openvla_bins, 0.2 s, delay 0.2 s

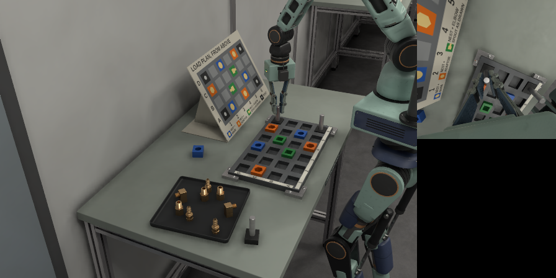R 256 -115 1679, 5 85 53, 98 -14 14, 15. Base. Camera 871, -4 -85 -53

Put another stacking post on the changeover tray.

128 129 128 128 128 128 46 128 128 128
